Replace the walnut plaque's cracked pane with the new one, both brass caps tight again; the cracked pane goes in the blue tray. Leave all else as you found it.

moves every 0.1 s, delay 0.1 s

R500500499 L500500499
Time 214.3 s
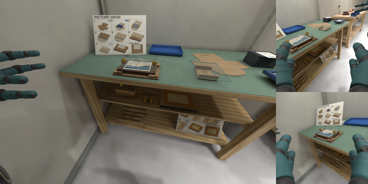C539 R569511290445507583583520552112t519434631i519566631m481566631r481434631e623579245 L439525305588513546545509411112t519566631i519434631m481434631r481566631e394592263 E505538

R500499499 L500498499
R500496499e500496500 L500495499e500496500
R500491499e500491500 L500491499e500491500
R500486499e500486500 L500486499e501487500
R500481499e500482500 L500481499e501482500
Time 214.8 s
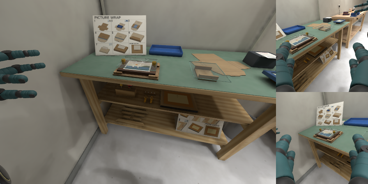C539 R569511290445507583583520552112t519434631i519566631m481566631r481434631e623579245 L439525305588513546545509411112t519566631i519434631m481434631r481566631e394592263 E505538

R500476499e500477500 L500476499e500477500
R500472499e501472500 L500472499e499472500
R500467498e503467499 L500468499e497469501
R500468498e503468499 L500468499e497469501
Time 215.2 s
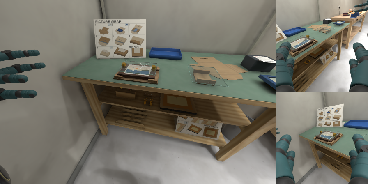C539 R569511290445507583583520552112t519434631i519566631m481566631r481434631e623579245 L439524305588513546545509411112t519566631i519434631m481434631r481566631e394592263 E505538

R500470498e502471499 L500470499e498471500
R500473499e500474500 L500473499e500474500
R500474499e500474500 L500474499e501474500
R500473499e500474500 L500473499e500474500
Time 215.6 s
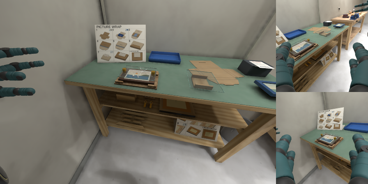C539 R569509290445507583583520552112t519434631i519566631m481566631r481434631e624577245 L439523305588513546545509411112t519566631i519434631m481434631r481566631e393590264 E505538

R500474499e499475500 L500474498e501474500
R500473499e499474500 L500473498e501474500
R500472499e500473500 L500472499e501473500
R500471499e500471500 L500471499e499471500
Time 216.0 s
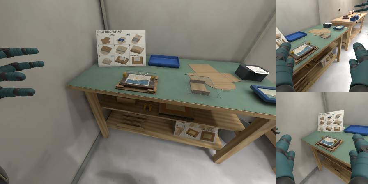C539 R569510290445507583583520552112t519434631i519566631m481566631r481434631e624577245 L439523305588513546545509411112t519566631i519434631m481434631r481566631e393591264 E505538

R500472499e500472500 L500472499e499472500
R500473499e500474500 L500473499e500474500
R500473499e500473500 L500472499e500473500
R500473499e500474500 L500473499e501473500
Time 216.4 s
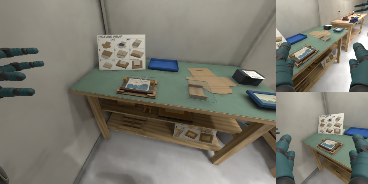C539 R569509290445507583583520552112t519434631i519566631m481566631r481434631e624577245 L439523305588513546545509411112t519566631i519434631m481434631r481566631e393590264 E505538

R500472498e500473500 L500472499e500473500
R500473498e499474500 L500473499e501474500
R500472498e500473500 L500472499e500473500
R500472499e500473500 L500472498e500473500
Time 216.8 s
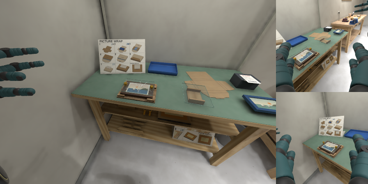C539 R569509290445507583583520552112t519434631i519566631m481566631r481434631e624577245 L439523305588513546545509411112t519566631i519434631m481434631r481566631e393590264 E505538

R500472499e500472500 L500472498e500473500
R500472499e500473500 L500472498e500473500
R500473499e499474501 L500473499e500473500
R500472499e500473500 L500472499e500473500
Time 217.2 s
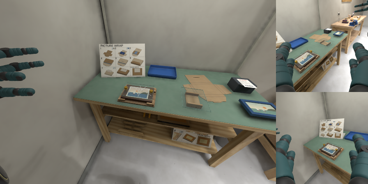C539 R569509290445507583583520552112t519434631i519566631m481566631r481434631e624577245 L439523305588513546545509411112t519566631i519434631m481434631r481566631e393590264 E505538

R500472498e500473500 L500472499e500473500
R500473498e500474500 L500473499e500473500
R500474498e500474500 L500473499e500474500
R500474499e499475500 L500474499e500475500
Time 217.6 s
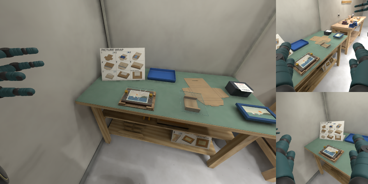C539 R569509290445507583583520552112t519434631i519566631m481566631r481434631e624577245 L439523305588513546545509411112t519566631i519434631m481434631r481566631e393590264 E505538

R500474499e499475500 L500474499e501475500
R500476499e498477501 L500476498e502476499
R500479498e496481502 L500479498e504479498
R500483498e497485502 L500483498e503484499
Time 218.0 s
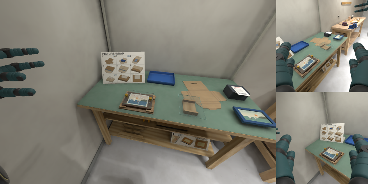C539 R569510290445507583583520552112t519434631i519566631m481566631r481434631e624578245 L439523305588513546545509411112t519566631i519434631m481434631r481566631e393591263 E505538

R500488499e498489501 L500488499e502489499
hold
R500497499
hold
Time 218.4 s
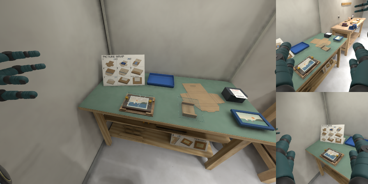C539 R569511290445507583583520552112t519434631i519566631m481566631r481434631e623580245 L439525305588513546545509411112t519566631i519434631m481434631r481566631e394592263 E505538

hold
E497508
E491530
E483554
E479567
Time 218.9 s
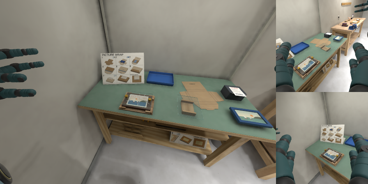C542 R567510292444507582582520554112t519434631i519566631m481566631r481434631e623578248 L437524305587513547547509412112t519566631i519434631m481434631r481566631e394591262 E504542

E483556
hold
hold
hold
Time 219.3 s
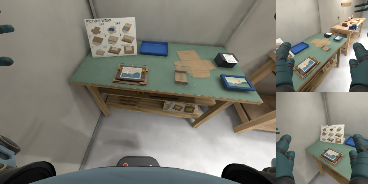C555 R563506299439507579578520559112t519434631i519566631m481566631r481434631e621574259 L433520304584513553552509415112t519566631i519434631m481434631r481566631e392587258 E500554

hold
hold
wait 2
B504499501
B513497505
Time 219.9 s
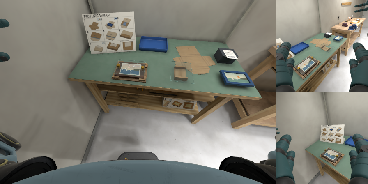C556 R563506300438507578578520559112t519434631i519566631m481566631r481434631e621574260 L432519304584513553552509415112t519566631i519434631m481434631r481566631e392586258 E500555

B525494510
B536491514
B546489517
B553488520
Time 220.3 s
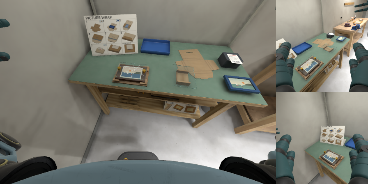C555 R563505300438507578578520559112t519434631i519566631m481566631r481434631e621574258 L432519304584512553553509415112t519566631i519434631m481434631r481566631e391586258 E500555

B556488522
B555488522
B552488520
B546489517
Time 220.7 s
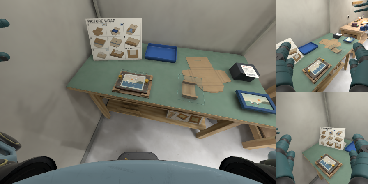C556 R563506300438507578578520559112t519434631i519566631m481566631r481434631e620574256 L432519304584513553552508415112t519566631i519434631m481434631r481566631e391586255 E500555

B537492514
B525494510
B512497505
hold
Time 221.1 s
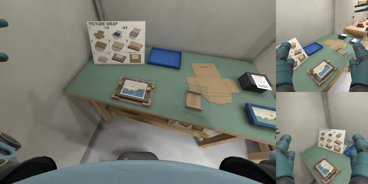C556 R563506299438507578578520559112t519434631i519566631m481566631r481434631e621573257 L432519303584513553552508415112t519566631i519434631m481434631r481566631e391586255 E500555

hold
hold
hold
hold
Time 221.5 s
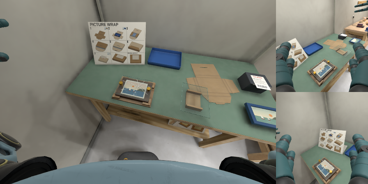C555 R563505300438507578578520560112t519434631i519566631m481566631r481434631e621574261 L432519304584512553552509415112t519566631i519434631m481434631r481566631e392586259 E500555

hold
hold
hold
R487492493497489508500t500508500i500492500m500492500r500508500 L506488497502506493500t500492500i500509500m500509500r500492500
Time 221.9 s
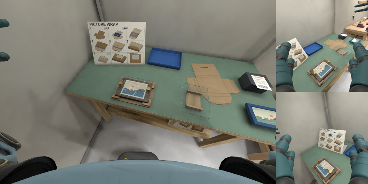C556 R563506300438507578578520559112t519434631i519566631m481566631r481434631e621574260 L432519304584513553552509415112t519566631i519434631m481434631r481566631e391586258 E500555

R475485490494477516500t500512500i500488500m500488500r500512500 L513476499505512486500t500488500i500512500m500512500r500488500
R467472484488465527500t500511500r500511500 L517462499507519477500t500488500i500512500m500512500r500488500
R468462478484458535500t500511499i500489499m500489499r500511499 L517452499507523470500t500489500i500511500m500511500r500489500
R477452476478454541500t500511500i500489500m500489500r500511500 L512446500506523465500t500489500i500511500m500511500r500489500
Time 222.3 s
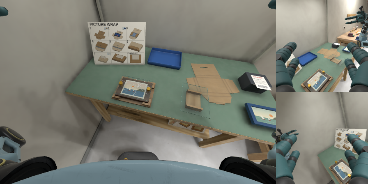C556 R553498295416496554547544576090t519447631i519554631m481554631r481446631e619573265 L437508304592491538538504408090t519553631i519447631m481447631r481554631e395587264 E500555

R489446478473454543500t500511500i500489500m500489500r500511500 L506445501504522463500t500489500i500511500m500511500r500489500
R503442485469455543500t500512500i500488500m500488500r500512500 L499447505501520463500t500489500i500511500m500511500r500489500
R513441493465456542500t500512500i500489500m500489500r500511500 L494449510498518463500t500489500i500511500m500511500r500489500
R522443505462457540500t500512500i500489500m500489500r500511500 L490453517495516464500t500489500i500511500m500511500r500489500
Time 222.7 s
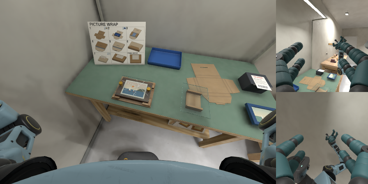C556 R550481289407468518488573567066t519460631i519542631m481542631r481458631e615574271 L438492304589457517517496402067t519541631i519457631m481457631r481543631e401587272 E500555

R528446517459458539500t500505500i500488500m500488500r500512500 L487458524492514464500t500490500i500511500m500511500r500489500
R532451529456459537500t500505500i500495500m500495500r500505500 L485464531489512465500t500495500i500505500m500505500r500495500
R533456540454460535500t500503500i500495500m500495500r500505500 L485469537486511467500t500497500i500505500m500505500r500495500
R533464551453461533500t500505499i500494499m500494499r500506499 L487476544483510469500t500496499i500505499m500505499r500495499
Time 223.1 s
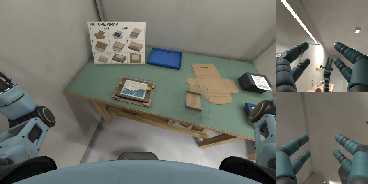C556 R560463295425434501435575510047t519468631i519532631m481532631r481468631e610573278 L434477313568427510497484401047t519531631i519467632m481467632r481533631e410588281 E500555

R530472560452461532500t500513497i500481495m500481495r500519495 L489482549481508471500t500489497i500516496m500516496r500484496
R525482568451461531500t500505499i500492498m500492498r500508498 L493491555478507473500t500496499i500506499m500506499r500494499
R520492574450462530500t500497501i500503501m500503501r500497501 L497497559476506475500t500503500i500499500m500499500r500501500
R513502577451464528500i500509502m500509502r500491502 L502505562474505478500t500506502
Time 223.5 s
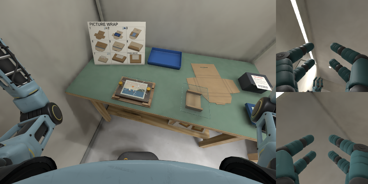C556 R570453315449415514425535444027t519477630i519520629m481520629r481480629e610571280 L430471330543413522479466408030t519524630i519477630m481477630r481523630e416587285 E500555

R507512578451465527500t500495501 L506511562473504481500t500504501i500495501m500495501r500505501
R500521576452467526500 L512518561472504484500
R493529573452469526500 L516524560472504487500
R487537569453472525500 L521531558471503490500
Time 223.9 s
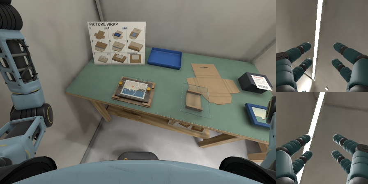C556 R572457342463418544454475415041t519471631i519528631m481528631r481471631e613565278 L433474351527416546465447423041t519529631i519472631m481472631r481529631e410585284 E500555

R483544564454474524500 L523537556470503492500
R479551559454476524500 L525544553469502495500
R476555553455478523500 L527548550469502497500
R472560546455480523500 L530551545469502499500
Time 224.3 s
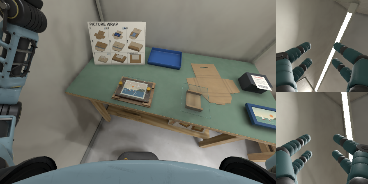C556 R566472364466438571493426433042t519471631i519529631m481529631r481471631e617557277 L442486371523432570456429445041t519529631i519471631m481471631r481529631e396570280 E500555

R470563540456482522500e499483504 L533553540469503501500
R467566533457485521500 L536556535469503503500
R466568526457487520500 L537558530470504505500
R465570519457489520500 L538560524471504506500
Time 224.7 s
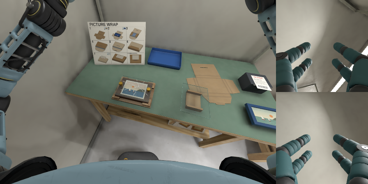C556 R556494378462469587525406477042t519471631i519529631m481529631r481471631e616553279 L453505385525459588455415473041t519529631i519471631m481471631r481529631e394559282 E500555

R465571514458491519500 L539561519471505508500
R465572508459494518500e487505514 L539563514471505509500
R466572503459497516500 L538564510471506510500
R467573498459499515500 L537566504471506511500
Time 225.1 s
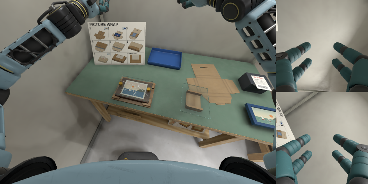C556 R544519384457503590546415525042t519471631i519529631m481529631r481471631e612554283 L466526392532491594461408504042t519529631i519471631m481471631r481529631e396552286 E500555

R468573493459502514500 L535566499472506512500
R469573488459504513500 L533567494472507513500
R471573484460507512500e483509513 L530567491473507514500
R473572479460509510500 L527567486473508515500
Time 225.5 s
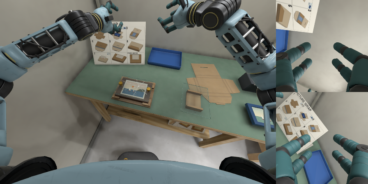C556 R534544382455537582560444558042t519471631i519529631m481529631r481471631e607557287 L478549392538525589475410536042t519529631i519471631m481471631r481529631e401547291 E500555

R476572475460511509500 L524567482473508516500
R478571471460514507500 L520567477472509517500
R480571468460516505500 L517567473472509518500
R482569464461519502500 L512566468471510519500
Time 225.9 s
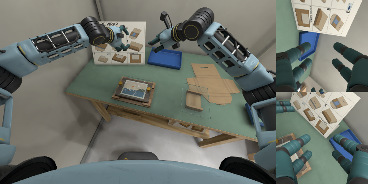C556 R526569373460566563573481566042t519471631i519529631m481529631r481471631e602561291 L486572386538557573496422563042t519529631i519471631m481471631r481529631e407544295 E500555

R484568460461522499500e477511511 L507565464471510520500
R487566457462525496500e476509511 L501564460469511522500
R490565454463528493500 L495561457469512523500
R494562451464531490500 L488557454468513524500
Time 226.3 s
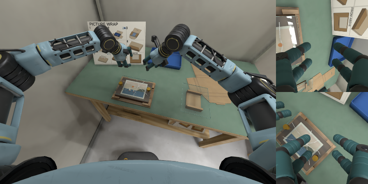C556 R521593360473589537588507547042t519471631i519529631m481529631r481471631e595565294 L488596374527585545520450584042t519529631i519471631m481471631r481529631e414545298 E500555

R497557451466532487500 L483551453468514524500
R499545457472529486500 L481540458471512521500
R501533466480523487500 L483528467477509517500
R501518479488514491500 L488515479486505511500
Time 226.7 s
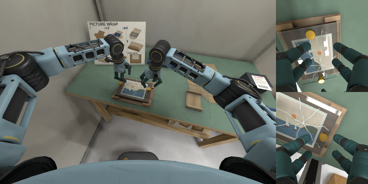C556 R520612344494600507599505511042t519471631i519529631m481529631r481471631e586570296 L482613359507599509541489590042t519529631i519471631m481471631r481529631e421548302 E500555

hold
hold
hold
hold
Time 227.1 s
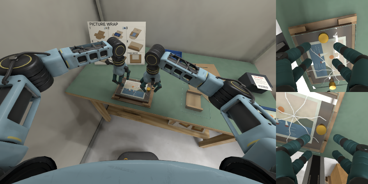C556 R521615340500600500600500502042t519471631i519529631m481529631r481471631e583572297 L480615355501600500545499589042t519529631i519471631m481471631r481529631e424549303 E500555

hold
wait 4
R500510500 L499510500
R499520502 L498519502500500501500
R499525503 L499525502
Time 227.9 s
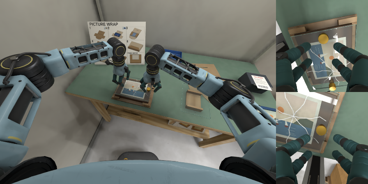C556 R521617340500600500600500502042t519471631i519529631m481529631r481471631e583572297 L479617356500600500544500590042t519529631i519471631m481471631r481529631e424550303 E500555

R500522502 L499522502
R500514500 L500514500
R500507498 L500506499
hold
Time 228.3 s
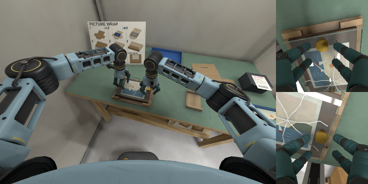C556 R520624341500600500600500502042t519471631i519529631m481529631r481471631e582575296 L479624356499600500545500589042t519529631i519471631m481471631r481529631e426553303 E500555

R500500499
hold
hold
R500499500t500512500i500489500m500489500r500512500 L500500499500499499500t500488500i500512500m500512500r500488500
R501499500501497501500 L500499499499497499500
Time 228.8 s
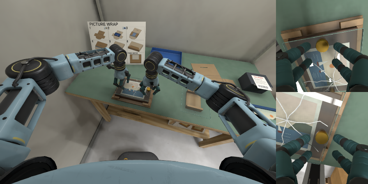C556 R520624341500600500600500502042t519471631i519529631m481529631r481471631e582575296 L479624356499600500545500590042t519529631i519471631m481471631r481529631e426554303 E500555

R502499500501491501500t500512500i500488500m500488500r500512500 L501499500499491499500t500488500i500512500m500512500r500488500
R503499500501481500500t500503499i500495499m500495499r500505499 L501499501500481500500t500497499i500505499m500505499r500495499
R506499501500462500500t500513494i500481492m500481492r500519492e505491502 L502500504500463500500t500487494i500520491m500519491r500481491e508499502
R509499502500444499500t500525487i500465479m500466479r500534479e507488503 L501500508500444501500t500475487i500536478m500534479r500466479e511499502
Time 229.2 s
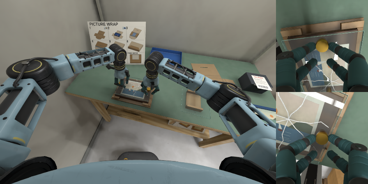C556 R521624342499600501599501511020t519482631i519519631m481518631r481483631e583575296 L479624357500600499536500593021t519519632i519481631m481483631r481517631e426554303 E500555

R510499504500432500500t500532480i500456467m500459468r500541468e507487503 L499499510500432501500t500468480i500544467m500540469r500460469e511499503
R510499507501427500500t500530482i500457468m500470476r500530476e505488503 L497498510500427501500t500470482m500530477r500470477e510501502
R508498509500426500500t500531482i500456467m500469476r500531476e502488504 L495498509500425501500t500469482i500544466m500530476r500470476e507501500
R506498510501425500500r500530476e499488505 L493498508500425501500e505501501
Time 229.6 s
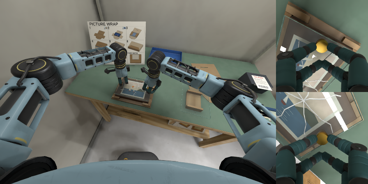C556 R524624343499600500560500580016t519484629i519516630m481505625r481495625e585570297 L479624360500600499457501590016t518516629i519483630m481495625r481505625e430554303 E500555

R503498511501425500500 L491498506500425501500e501501499
R501498512501425500500 L489498504500425501500e499500500
R498498512501425499500 L488498502500424501500e495499498
R496498511501425499500 L488498499500424501500e493499498
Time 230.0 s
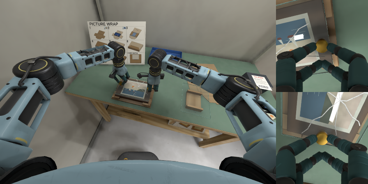C556 R525624347499600500488500599016t519484629i519516630m481505626r481495626e585567298 L477624363501600499407501536016t518516629i519483630m481495625r481505625e430554304 E500555

R493498510501425500500 L488498497500425501500e492498498
R491498508500425500500 L489498494500425501500
R489498506500425500500 L491498492500425501500
R488498503501425500500 L492498490500424500500
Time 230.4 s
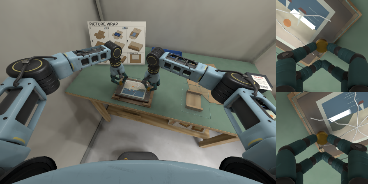C556 R523624350500600500416500554016t519484629i519516630m481505626r481495626e581564300 L473624363500600500413500451016t518516629i519483630m481495625r481505625e426553303 E500555

R488499500501425500500 L494499488499425500500e491499498
R488499498501425500500 L496499487499425500500e491497497
R488498495501425500500 L499498487499425500500e493497498
R490498493501424500500 L502498487499424500500e494499498
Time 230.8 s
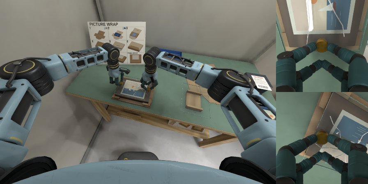C556 R519624351500600500404500471016t519484629i519516630m481505626r481495626e578563301 L470625359500600500482500402016t518516629i519483630m481495625r481505625e422553302 E500555

R492498491501424500500 L504498487500424500500e497500500
R494498489501424499500 L507498488500424500500e499500500
R496498488501425499500 L509498490500425500500e502500501
R498498487500425499500 L510498492499425500500e505500502
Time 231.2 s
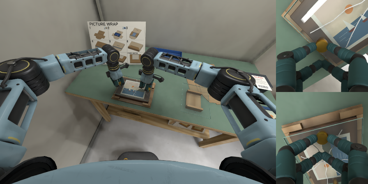C556 R516624348499600500461500408016t519485629i519517630m481505626r481495626e578562302 L471624355500600500564500423016t518516629i519483630m481495625r481505625e419552301 E500555

R501498487500425500500 L511498495499425500500e508501503
R503498488500428500500 L511498497500428500500e510501504
R503498491500448500500 L508498498500449500500
L505498498500472500500
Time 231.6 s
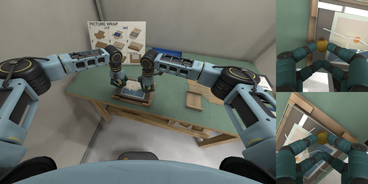C556 R516624344499600500545501411016t519485629i519517630m481505626r481495626e580560301 L475624354500600499600500499016t518516629i519483630m481495625r481505625e421552301 E500555

Lt500470483i500545465
Ri501456466 L500498498
hold
hold
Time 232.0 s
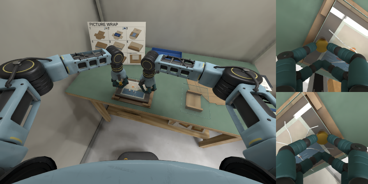C556 R517624343500600500565500424016t519485629i519517630m481505626r481495626e581560301 L476625353500600499597500523016t518516629i519483630m481495625r481505625e422553301 E500555

R500499499501501500500t500516493i500474487m500483490r500517490 L500498498501501500500t500484494i500527487m500517490r500483490
R500499499501503500500t500501500i500501500m500499500r500499500 L500498498501503500500t501500500i500499500m500501500r500501500
R499499500501509500500t500498500i500502500m500502500r500498500 L499498498501510500500t500502500i500498500m500498500r500502500
R499499501500519500500t500496500i500504500m500504500r500496500 L497499498500519500500t500504500i500496500m500496500r500504500
R498499504500538500500t500491500i500507500m500512502r500489502 L494499499500538500500t500508500i500493500m500488502r500511502
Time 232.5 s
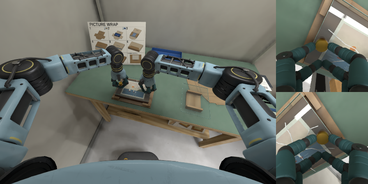C556 R516624344500600501558501419022t519482630i519520630m481507626r481492626e580560301 L476624354500600500599500514022t518518630i519480631m481493626r481508626e421553301 E500555

R497499507500556500500t500489501i500509500m500515503r500486503 L491499500500555499500t500510501i500492500m500485504r500514504
R498499510500568501500t500494501i500505500m500515504r500486504e491503502 L489499502500568499500t500506501i500495500m500485504r500514504e496500499
R499499511500573501500m500511503r500489503e492502502 L489499504500573499500t500502501m500489503r500510503e498499499
R502498511500575501500r500493502e494502501 L490499506500575500500m500493502r500507502e501499501
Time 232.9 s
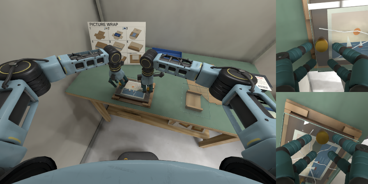C556 R516624346500600500502500400037t519473631i519527631m481521630r481480630e578561302 L473624354501600500590499456037t518527630i519474631m481479630r481521629e420553301 E500555

R505499509500575500500m500504501e495503501 L492499508501575500500e504500501
R508499508500575500500i500500501 L495499509501576500500e506500502
R510499507500575500500r500498500 L498499511501576499500
R511499505500575501500 L500499511500576499500m500499500r500501500
